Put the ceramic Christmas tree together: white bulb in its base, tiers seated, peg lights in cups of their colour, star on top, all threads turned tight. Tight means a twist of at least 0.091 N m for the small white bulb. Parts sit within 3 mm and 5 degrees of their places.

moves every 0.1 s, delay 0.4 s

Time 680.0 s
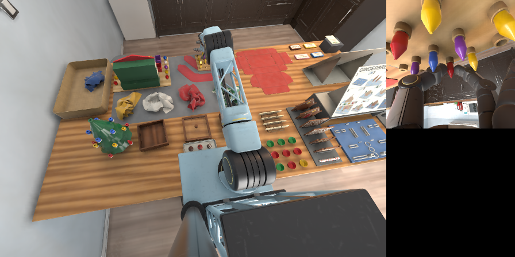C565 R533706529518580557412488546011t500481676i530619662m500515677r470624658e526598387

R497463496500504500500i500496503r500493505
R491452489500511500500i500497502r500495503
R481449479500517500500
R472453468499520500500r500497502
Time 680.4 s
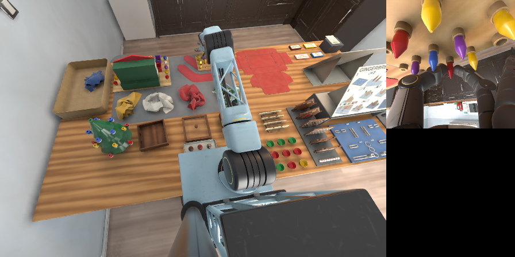C565 R533701529519580557412488546010t500482675i530609670m500515677r470612667e526595386

R468460459499522500500r500494503
R464467453499523499500i500499501
R462473451499524499500
R460477450499525499500i500499500r500495502
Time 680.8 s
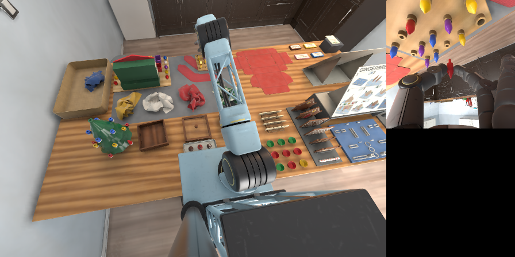C565 R525682519530580551425487565010t500482676i530608670m500515677r470608670e514581380

R461481449499525499500r500494503
R460484449499525499500
R460486448498526499500i500504497r500495502
R460488449498527500500
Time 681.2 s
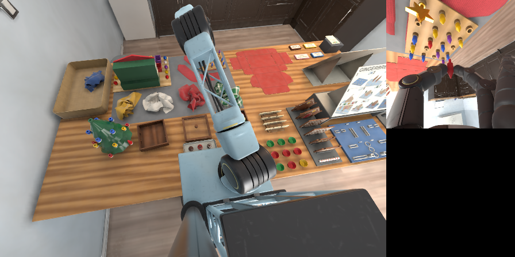C565 R513672502543580541446487583010t500482676i530606672m500515677r470601673e494571368

R460490449499527500500
R460491448499527499500
R460492448498527499500
R460494448498528500500
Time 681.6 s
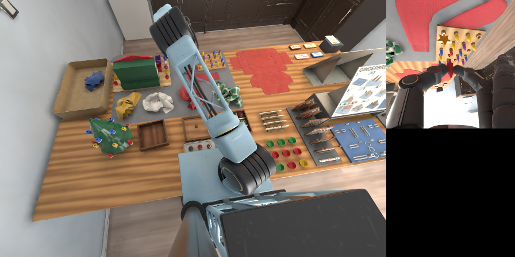C565 R496666479555581521482487598010t500482676i530601674m500515677r470594676e480569359

R460496449499528500500
R460496449499528500500
R460497448498528500500
R461497449498528500500
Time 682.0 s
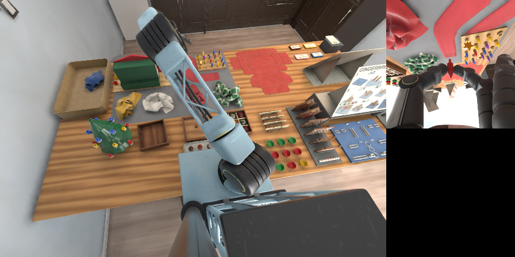C565 R482663460559581502514487598010t500482676i530601674m500515677r470594676e472571353

R461499448498528500500
R461499449498528500500e488502489
R461500449498528500500e488499486
R461501449499528500500e490494486
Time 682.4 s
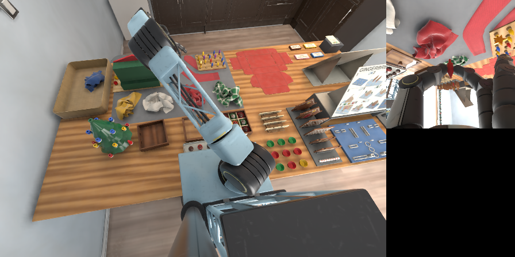C565 R466661439556581480550487586010t500482676i530601674m500515677r470594676e466572349

R460502448499527500500
R461503448499527501500
R460504448499527501500
R460505449499527501500
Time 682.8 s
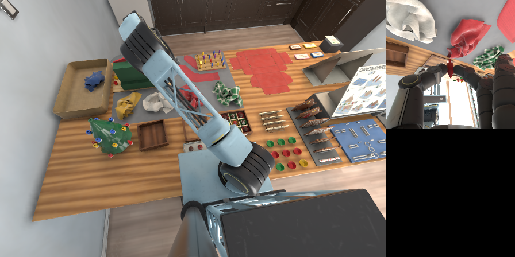C565 R450661419544581461578487561010t500482676i530601674m500515677r470594676e462570344

R460506449499526500500
R460508449499526500500
R460509449499526501500
R460511449499525501500e491483471
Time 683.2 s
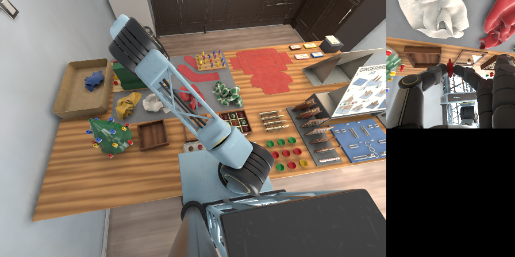C565 R434663398527581448595487529010t500482676i530601674m500515677r470594676e458564336

R460513449499524501500e490485469
R459517450499524500500
R461520452500524500500
R462524454500523501500
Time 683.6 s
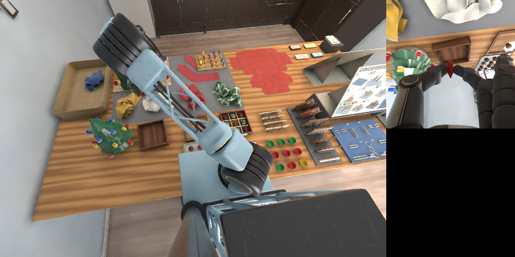C565 R416668374505580441599487491010t500482676i530601674m500515677r470594676e455557325

R466529459500521501500
R473535468500518500500e489504483
R483534480500514500500e489508489
R492529490500509500500
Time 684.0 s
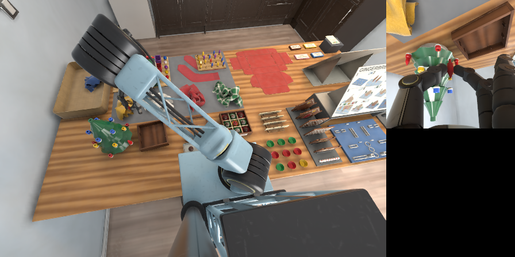C565 R401675358488580442592487463010t500482676i530601674m500515677r470594676e452552314

R498519497
R501509500501502501500t500509496m500488496
hold
R500499500500500500500
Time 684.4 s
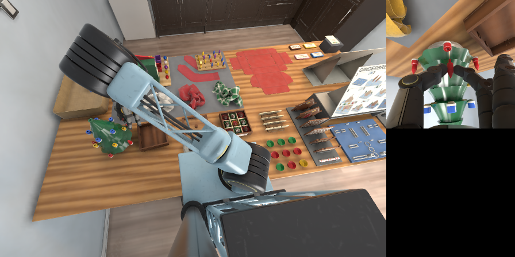C565 R393689348476580445582487445010t500482676i530601674m500515677r470594676e448555309

R500499500
hold
R501500499
R500503500
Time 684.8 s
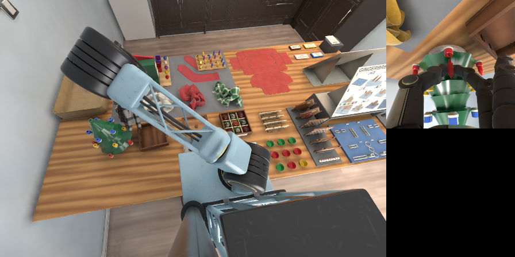C565 R393690348475580446582488444010t500482675i530601674m500515678r470594676e447556310

R499508500
R499510500
R500510500
R500509500
